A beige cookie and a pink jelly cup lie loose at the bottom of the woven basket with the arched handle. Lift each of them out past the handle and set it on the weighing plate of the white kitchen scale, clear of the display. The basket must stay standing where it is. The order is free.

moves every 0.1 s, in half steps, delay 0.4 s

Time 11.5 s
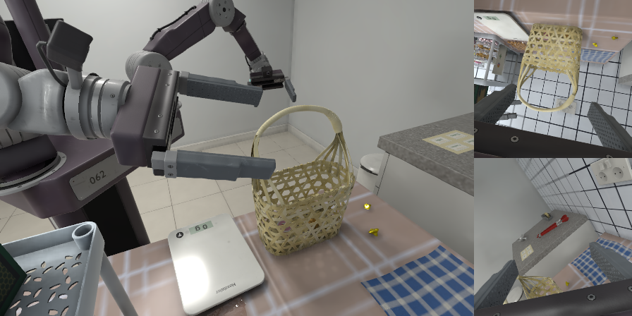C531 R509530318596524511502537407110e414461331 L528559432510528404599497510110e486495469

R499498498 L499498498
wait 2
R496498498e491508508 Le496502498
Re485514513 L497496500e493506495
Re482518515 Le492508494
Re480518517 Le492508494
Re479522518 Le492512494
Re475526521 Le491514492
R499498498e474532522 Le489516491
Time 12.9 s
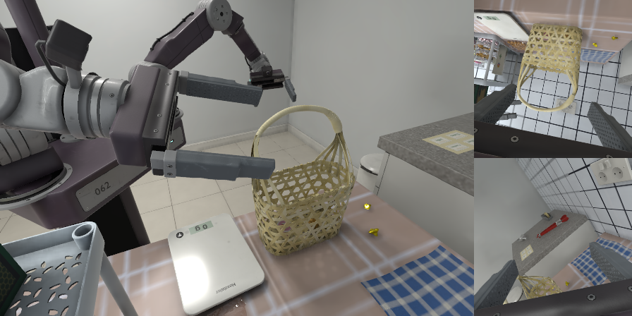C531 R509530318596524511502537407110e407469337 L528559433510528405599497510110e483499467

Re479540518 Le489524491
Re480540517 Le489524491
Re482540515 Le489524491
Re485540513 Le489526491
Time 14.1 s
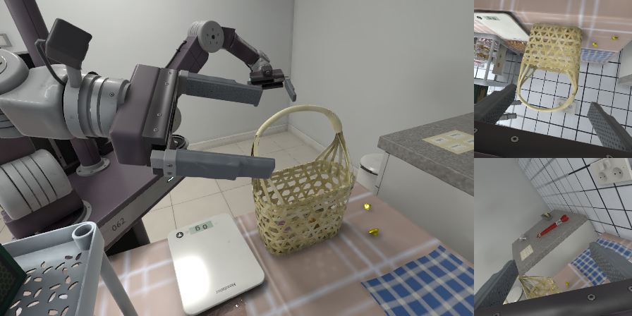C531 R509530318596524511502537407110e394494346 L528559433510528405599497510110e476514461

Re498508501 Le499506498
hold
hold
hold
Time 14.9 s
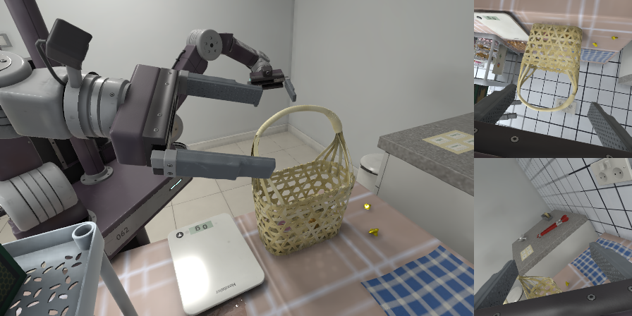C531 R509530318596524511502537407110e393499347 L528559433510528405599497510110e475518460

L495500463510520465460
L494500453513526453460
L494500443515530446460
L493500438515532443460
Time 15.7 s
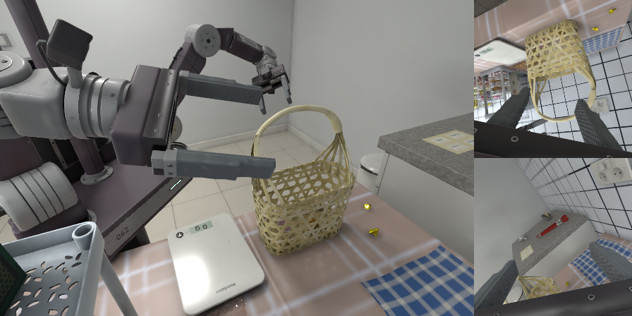C531 R509530318596524511502537407110e393499347 L527559418501539408585452480070e474513451

L495502441510534440500
L495500441510534440500
L495498444510532440500
L495498444510532440500
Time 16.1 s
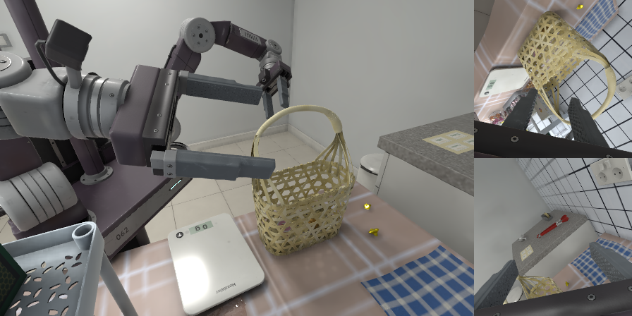C531 R509530318596524511502537407110e393499347 L526560405497547412549424458049e471509443

R497500500 L497500443510534440500
L498502444510534440500
L498502444510534440500
L498502444510532440500
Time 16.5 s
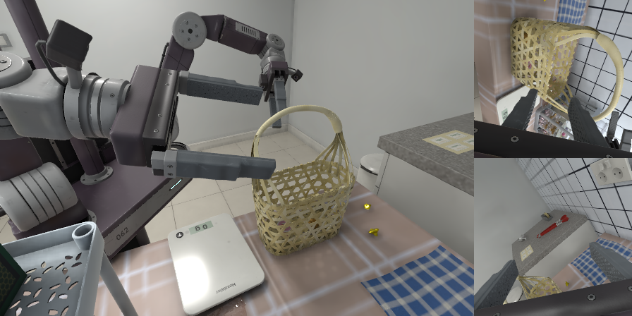C531 R509530318596524511502537407110e393499347 L525560393499555417500417445049e467505436

L497502443511532441500
L498506442512534440500
L500510440514534442500
L500518440513532444500
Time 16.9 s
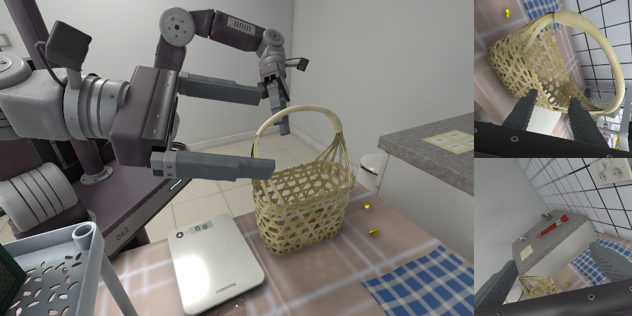C531 R509530318596524511502537407110e393499347 L525561381504561421451432445049e461503431

L502526441513530447500
L503530448511526454500
L504530455509520464500
L503526469508512475500
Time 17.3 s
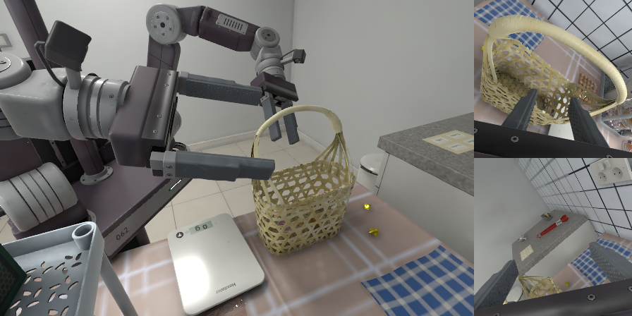C531 R508530318596524511502537407110e393499347 L525564368512566426417466456049e457502426

L502522480506506485500
L502512490
L500504497
L498500501500500500500
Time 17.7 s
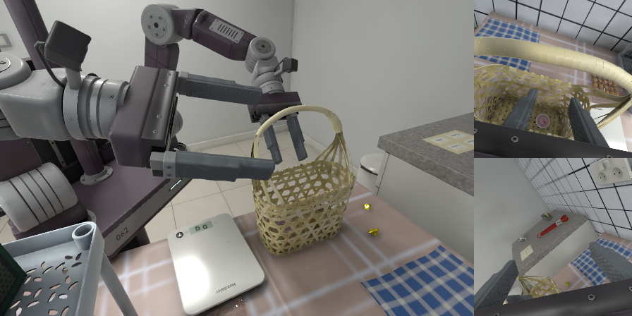C531 R508530318596524511502537407110e393499347 L526570358519568429405494469049e456502423

hold
L500500500
L500508497501500504500
L502518493503500510500
L504536489508500516500
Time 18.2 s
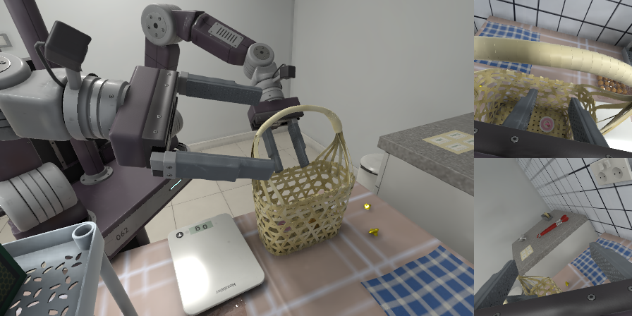C531 R508530318596524511502537407110e393499347 L527572357520568430405497470049e457502423

L504556483515502518500
L505570478520504517500
L504576476523506515500
L500580479524506514500
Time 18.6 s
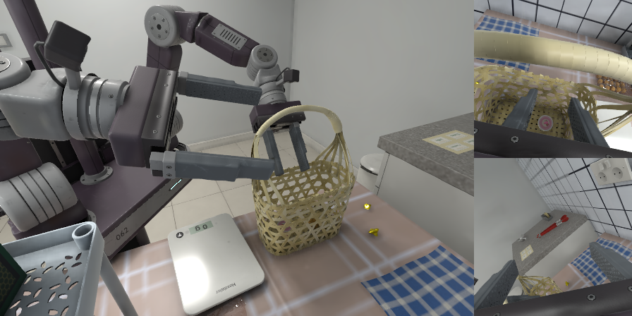C531 R508530318596524511502537407110e393499347 L527576355515572432405491470049e461504421

L496580480524504514500
L490576482522500513500
L487570485519496510500
L488562489515496503500
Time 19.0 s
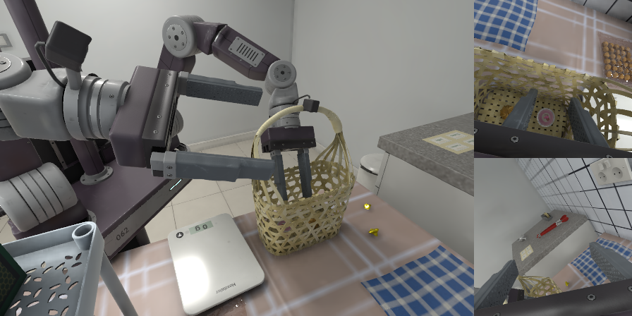C531 R509530318596524511502537407110e393499347 L528592350502583444405484472049e473511413

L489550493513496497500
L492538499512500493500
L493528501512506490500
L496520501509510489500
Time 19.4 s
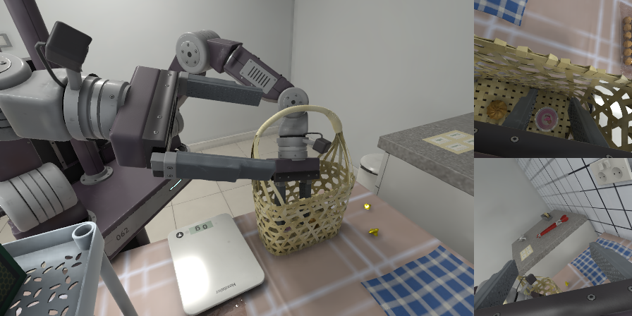C531 R509530317596524511502537407110e393499347 L526608347496590456407481469049e479518405

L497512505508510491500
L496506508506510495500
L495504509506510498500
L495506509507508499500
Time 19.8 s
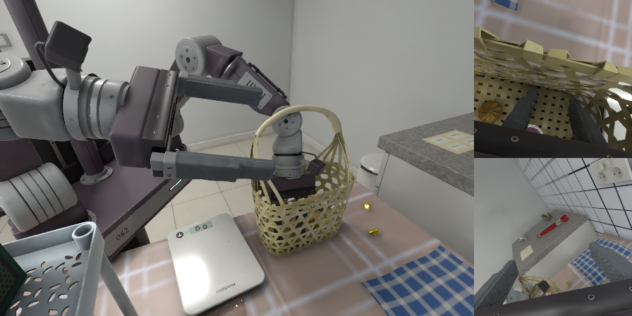C531 R509530317596524511502537407110e393499347 L525615347500593464405489471049e479519401

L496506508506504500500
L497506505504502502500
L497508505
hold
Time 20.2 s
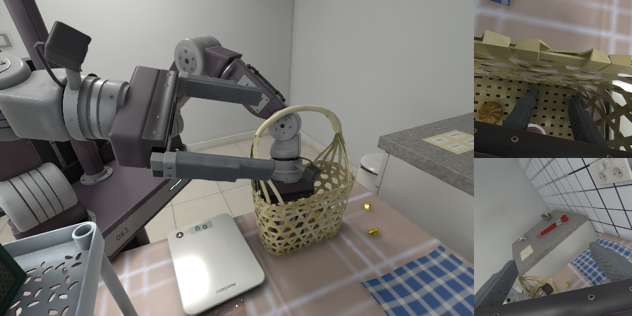C531 R509530317596524511502537407110e393499347 L524617348500595469403493477048e479520400

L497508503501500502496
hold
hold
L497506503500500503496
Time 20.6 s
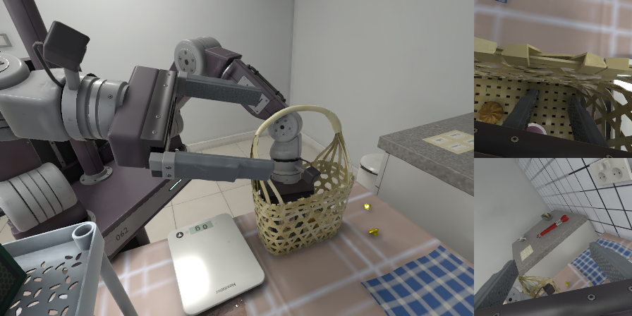C531 R508530317596524511502537407110e393499347 L524617348500596471403493478048e479520400

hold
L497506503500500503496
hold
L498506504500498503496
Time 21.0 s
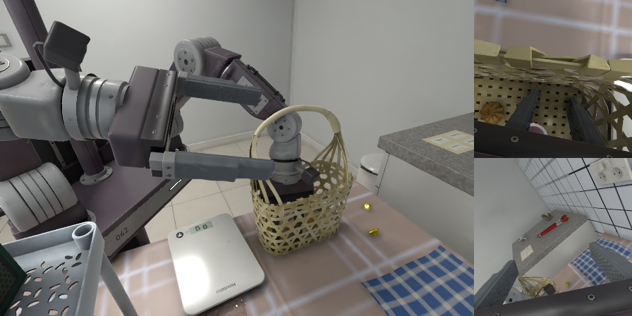C531 R508530318596524511502537407110e393499347 L524617349500596471403494478040e479520400

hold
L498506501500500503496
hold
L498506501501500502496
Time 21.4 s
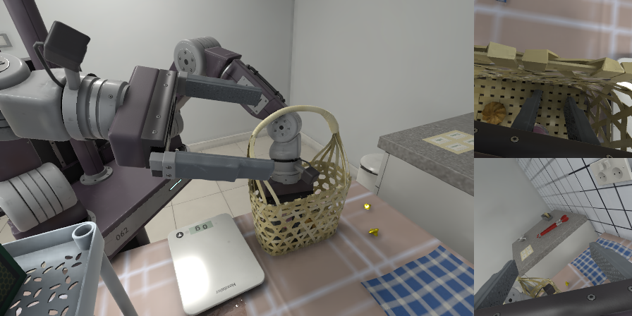C531 R508530317596524511502537407110e393499347 L524617349500596471403493478031e479520400

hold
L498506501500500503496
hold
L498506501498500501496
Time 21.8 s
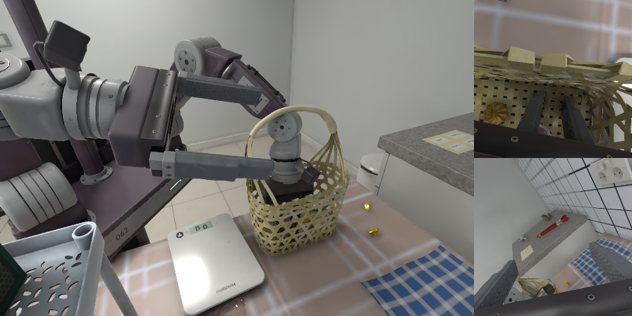C531 R508530318596524511502537407110e393499347 L524617349500596471403493478023e479520400

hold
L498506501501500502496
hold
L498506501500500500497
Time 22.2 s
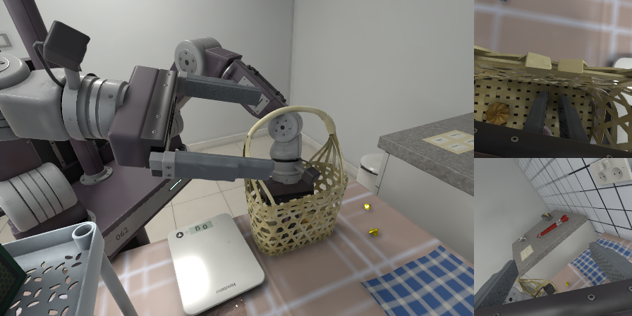C531 R508530318596524511502537407110e393499347 L524617349500596471403493478015e479520400

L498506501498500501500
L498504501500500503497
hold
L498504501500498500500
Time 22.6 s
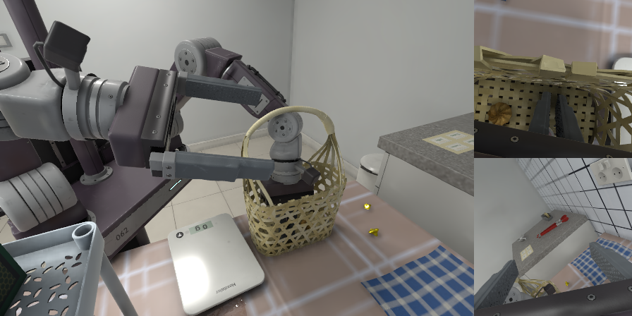C531 R508530317596524511502537407110e393499347 L524617349500596471403493478004e479520400

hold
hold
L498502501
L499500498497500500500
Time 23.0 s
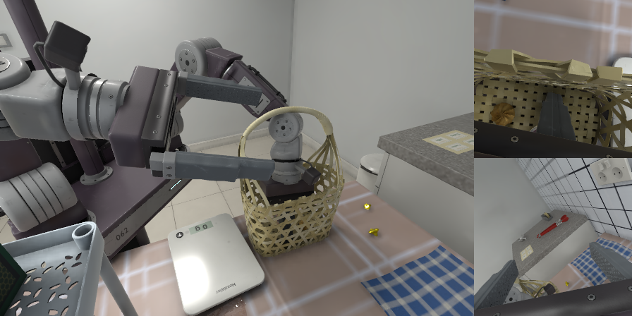C531 R508530317596524511502537407110e393499347 L524617349499596471403493478000e479520400

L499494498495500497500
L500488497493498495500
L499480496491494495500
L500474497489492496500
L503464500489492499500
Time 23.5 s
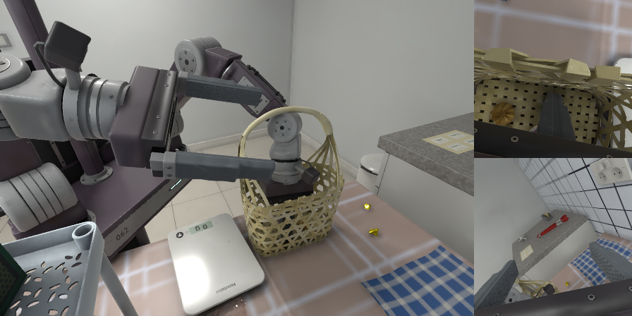C531 R509530317596524511502537407110e393499347 L524617348500595470403493478000e478519400

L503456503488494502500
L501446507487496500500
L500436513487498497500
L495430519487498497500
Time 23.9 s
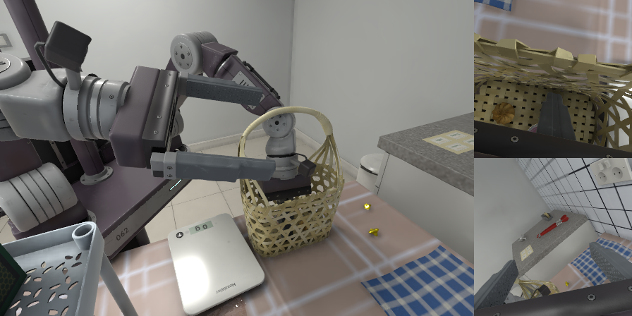C531 R508530317596524511502537407110e393499347 L524613348505593464404495474000e476516403

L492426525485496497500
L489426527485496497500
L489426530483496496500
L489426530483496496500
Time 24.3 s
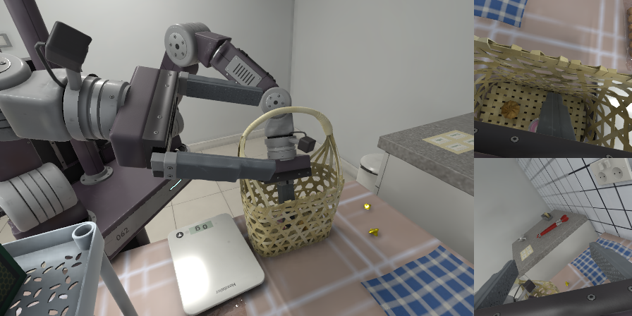C531 R509530317596524511502537407110e393499347 L525601350507589455404493472000e470510410

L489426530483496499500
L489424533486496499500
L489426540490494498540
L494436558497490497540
